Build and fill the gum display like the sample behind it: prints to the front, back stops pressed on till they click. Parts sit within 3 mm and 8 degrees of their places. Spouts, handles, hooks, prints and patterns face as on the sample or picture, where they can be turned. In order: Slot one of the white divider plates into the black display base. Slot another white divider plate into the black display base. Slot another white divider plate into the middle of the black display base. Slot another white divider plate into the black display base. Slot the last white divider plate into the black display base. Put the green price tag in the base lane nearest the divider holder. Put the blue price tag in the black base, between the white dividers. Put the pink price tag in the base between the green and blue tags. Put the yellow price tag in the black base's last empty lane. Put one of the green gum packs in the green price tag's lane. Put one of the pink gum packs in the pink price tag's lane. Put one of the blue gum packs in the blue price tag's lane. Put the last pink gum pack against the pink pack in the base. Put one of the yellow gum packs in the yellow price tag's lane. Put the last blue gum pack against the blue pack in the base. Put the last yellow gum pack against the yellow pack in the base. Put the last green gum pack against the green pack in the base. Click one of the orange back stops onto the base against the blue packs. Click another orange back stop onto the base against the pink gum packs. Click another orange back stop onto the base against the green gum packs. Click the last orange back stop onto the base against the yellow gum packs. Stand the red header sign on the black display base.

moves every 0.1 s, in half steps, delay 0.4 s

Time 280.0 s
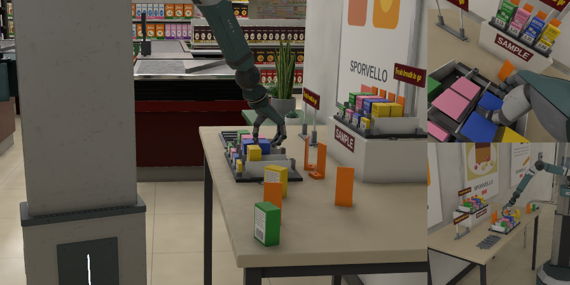C514 R543601670479594525598519510042t516518624i521575626m505575625e481476623

R479466491501542534500i499500500m500499500
R473476487498554542500i500499500
R469484484494562544500
R468490483490564544500
R468492483487564542500
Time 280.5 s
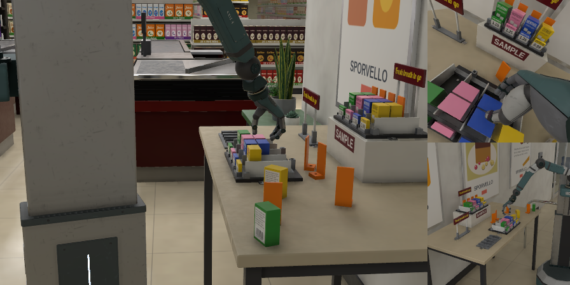C514 R540594670472592529596529498042t516518624i521575626m505575625e479469621

R467494485482566538500
R466496487478566536500
R464496486472564534500
R464496486467564531500
R464498486462564528500
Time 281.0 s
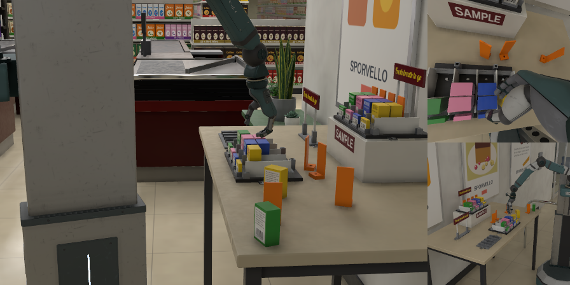C514 R532590666460581544562559448040t516519624i521574626m505574625e479469622

R463500487457562524500
R463502490454558522500
R465506491450554517500
R466510489448552513500
R471514490453542509500
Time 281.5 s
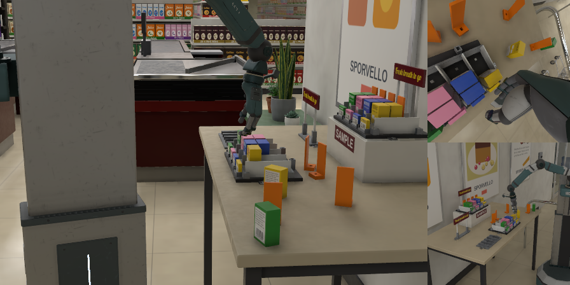C514 R522589662465583543502547412040t516519624i521574626m505574625e480476626

R478518493465528506500
R489518495479516503500
hold
R498502499497502501500
hold
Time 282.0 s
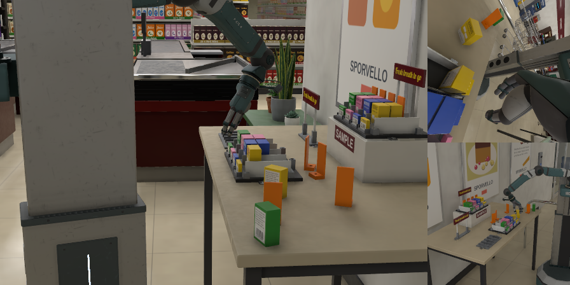C514 R514592658469593518455503411040t516519624i521574626m505574625e480492631

R500500500
hold
B496500504
B484500516
B468499533
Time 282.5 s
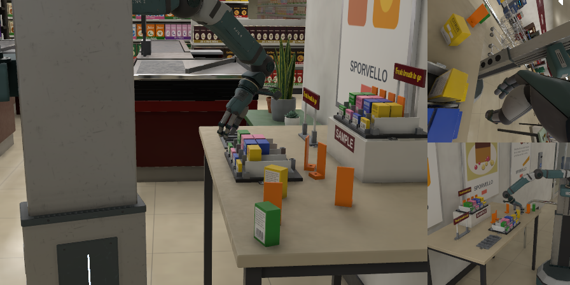C514 R513593658469594515452498412040t516519624i521574626m505574625e480495631

R501498496 B455498547
B448498553
B447498553
R499500502 B454498547
R499500502 B466499536
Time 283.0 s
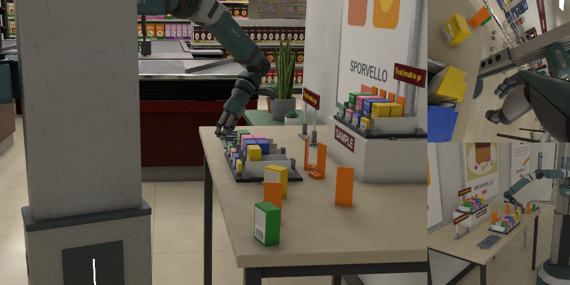C514 R508593654468594512462498407040t516519624i521574626m505574625e479495626

B483499518
R501502503 B496500499
B501500481
B501500465
R503498495 B500500451
